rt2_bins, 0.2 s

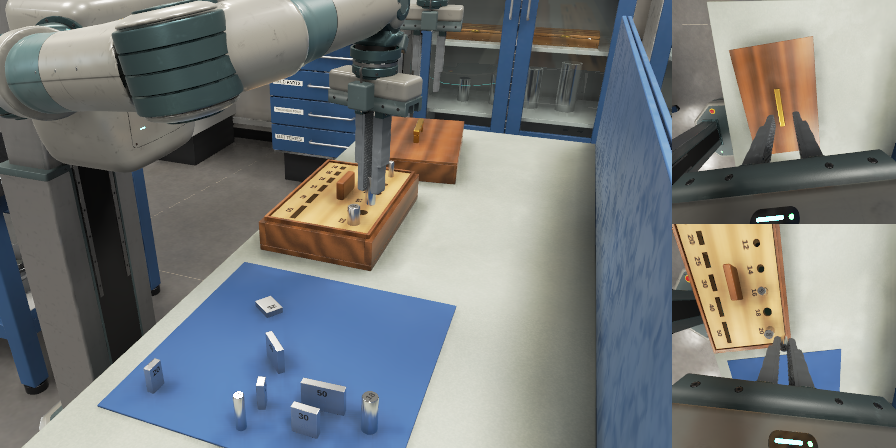R 555 -89 131, 0 -1 -100, 96 -28 0, 13. L 531 403 164, 0 0 -100, 99 11 0, 32. Base. Camera 788 -891 484, -30 84 -45, 94 34 0

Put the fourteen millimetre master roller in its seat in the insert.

0 121 163 138 128 128 128 255 128 128 128 128 128 128 192 128 128 128
